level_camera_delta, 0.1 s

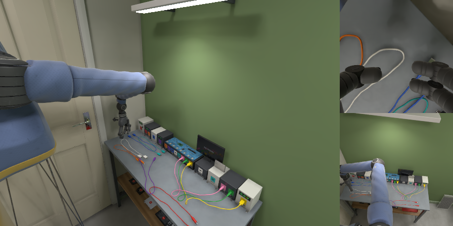R -369 759 1215, 0 100 0, 19 0 98, 42, tips 0 -33 159, 15 32 160, -15 31 160. Base. Camera 814, 1 41 91, 100 -1 0

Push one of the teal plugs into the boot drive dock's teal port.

R504498497500501500501t500500500i500499500m500500500 B500500500
